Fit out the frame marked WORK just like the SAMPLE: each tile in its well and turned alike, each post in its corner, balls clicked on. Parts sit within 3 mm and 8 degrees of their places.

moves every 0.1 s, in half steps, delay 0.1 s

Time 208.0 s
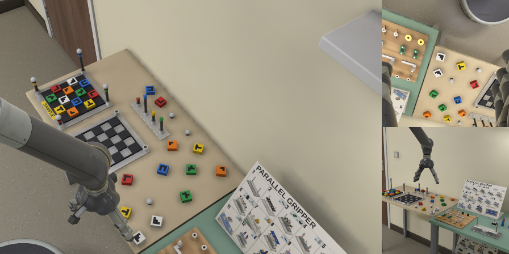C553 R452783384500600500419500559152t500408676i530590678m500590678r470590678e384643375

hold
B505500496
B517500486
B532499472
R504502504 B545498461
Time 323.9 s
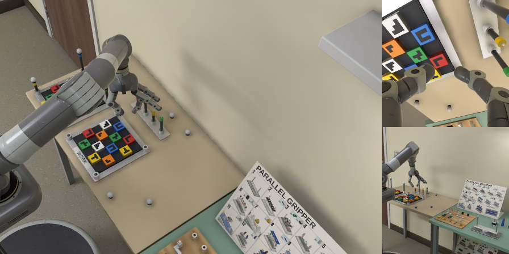C553 R456834525509597477599494515028t500473675i530622659m500523677r470623658e435729451

R595518538t500500501i500504497m500501501r500502498e513554547
R576528531
R545532518t500499500
R519530506
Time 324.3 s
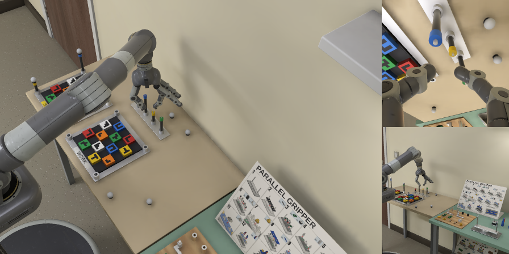C553 R476836534509596475599495513027t500474676i530623658m500524678r470622659e437741462

R504518500
R502508499501500497500
hold
hold
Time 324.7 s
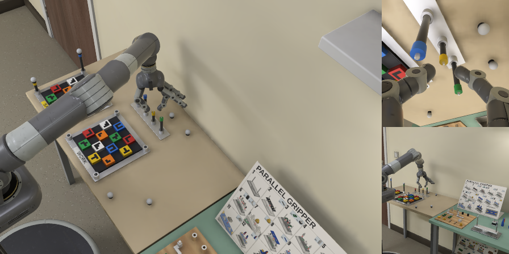C553 R478841535510596475599493514028t500473676i530625657m500524678r470625657e438744464

R497518499
R497536499
R498546501
R498544501t500504500m500495500
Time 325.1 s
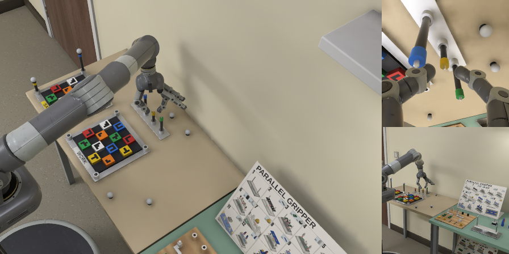C553 R478845534510596475599493514028t500473676i530625657m500524678r470625657e439746464

R497532499t500505500
R500520500m500494500
Rt500505500m500494500e506510495
R500502500t500505500m500494500
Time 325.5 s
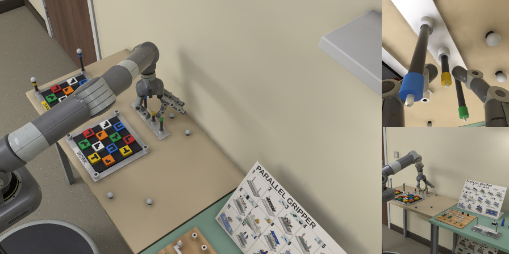C553 R478852534510596475599493513020t500477676i530625657m500520678r470625657e440749465

Rt500505500m500494500
Rt500505500m500494500
Rt500505500m500498500
Rt500502499i500499501m500495498r500498502
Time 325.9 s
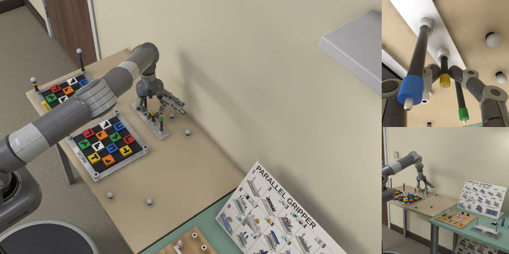C553 R478852535510596475599493514009t500481676i530625657m500514679r470625657e440750465

Ri500496503m500494497r500493506
Ri500494505
Ri500495504m500495498r500493506
R500498500i500493506m500496498r500494505
